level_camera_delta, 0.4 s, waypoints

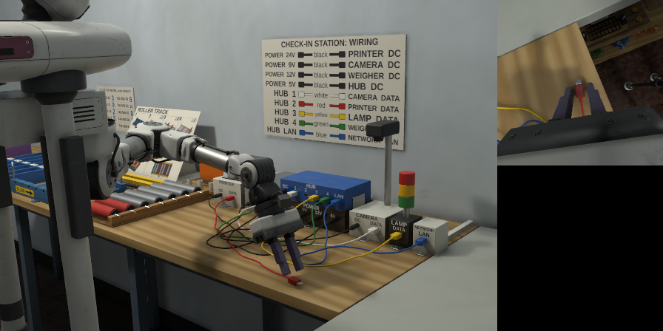R 77 485 1175, 31 87 -40, -80 0 -60, 27. Base. Camera 523, -1 21 98, 100 4 0

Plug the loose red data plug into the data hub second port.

R501509504500507500500 B500500500
